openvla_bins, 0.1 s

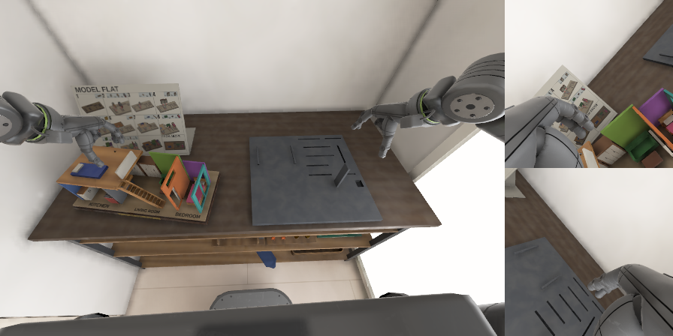R 283 -72 450, -1 62 79, -24 -77 60, 81, tips 13 -11 103, 20 89 104, 5 90 106, -8 34 55, -18 33 49. L -332 -41 430, 0 61 79, -11 78 -61, 60, tips 13 -3 105, 20 -75 105, 5 -75 105, -8 -33 56, -18 -33 50. Base. Camera 643, 0 -61 -79

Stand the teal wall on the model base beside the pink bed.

128 128 128 128 128 129 255 128 128 128 128 128 128 128 128 128 128 128 128 128 128 128 128 128 128 128 128 128 190 128 128 128 128 128 128 128 128 128 128 128 128 128 128 128 128 128 128
